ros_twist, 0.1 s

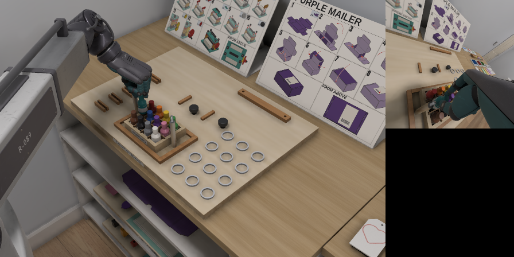R 490 493 130, -2 -3 -100, 84 -55 0, 0, tips 22 35 122, 21 60 122, 5 29 74, -9 31 82, -18 33 72. Base. Camera 232 -449 868, 30 68 -67, 91 -42 -3

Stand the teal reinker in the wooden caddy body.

twist: {linear: {x: 0.001, y: 0.000, z: -0.080}, angular: {x: 0.00, y: 0.00, z: 0.00}}
gripper: {position: 0.000}
thumb: {thumb_x: 0.000, thumb_y: 0.000, thumb_z: 0.000}
index: {index_x: 0.000, index_y: 0.000, index_z: 0.000}
middle: {middle_x: 0.000, middle_y: 0.000, middle_z: 0.000}
ring: {ring_x: 0.000, ring_y: 0.000, ring_z: 0.000}
little: {little_x: 0.000, little_y: 0.000, little_z: 0.000}
cmd_vel: {linear: {x: 0.000, y: 0.000}, angular: {z: 0.00}}
